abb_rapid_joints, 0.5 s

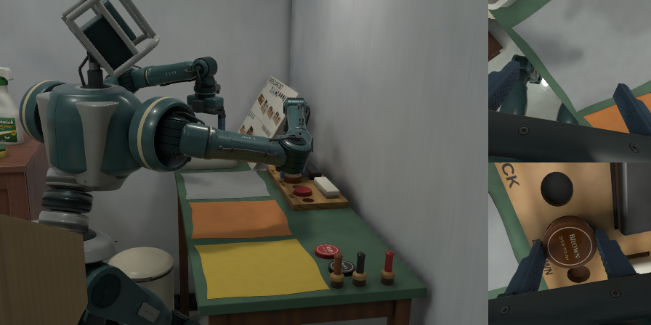R joints 72 45 -62 82 75 -102 -13, 534 -295 43, 1 0 -100, 70 -71 1, 58. L joints 98 6 -80 87 -82 102 -97, 414 -45 155, 0 0 -100, 0 -100 0, 110. Torso joints 257. Base. Camera -925 -1114 584, 79 54 -29, 57 -82 1
T_ROB_R: MoveAbsJ [72.3,44.9,-62.3,81.9,74.9,-102.5,-12.5], vmax, fine, tool0;
T_ROB_R: g_MoveTo 57.6;
T_ROB_L: MoveAbsJ [98.3,6.3,-79.6,87.4,-82.2,101.6,-97.4], vmax, fine, tool0;
T_ROB_L: g_MoveTo 110.0;
Set_torso [256.7];
Set_base [0.0,0.0,0.0];

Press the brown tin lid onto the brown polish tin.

T_ROB_R: MoveAbsJ [71.8,44.9,-62.5,81.8,74.6,-101.9,-12.6], vmax, fine, tool0;
T_ROB_R: g_MoveTo 47.6;
Set_base [-0.2,0.2,0.0];
